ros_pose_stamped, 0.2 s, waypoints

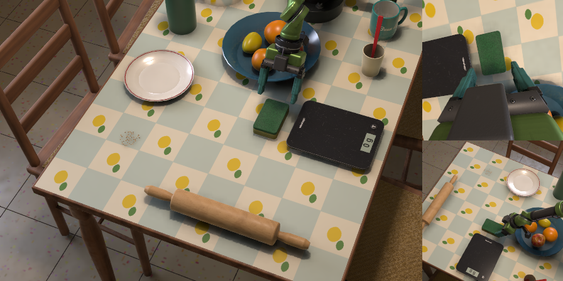R 437 38 817, 46 0 -89, -1 -100 0, 80. Camera 1575 419 2180, -54 -28 -79, -40 91 -5
pose: {position: {x: 0.4367, y: 0.0380, z: 0.8172}, orientation: {x: 0.971, y: -0.006, z: 0.239, w: 0.001}}
gripper: {position: 0.0800}

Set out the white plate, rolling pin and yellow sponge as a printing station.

pose: {position: {x: 0.4408, y: 0.0383, z: 0.7952}, orientation: {x: 0.971, y: -0.006, z: 0.239, w: 0.001}}
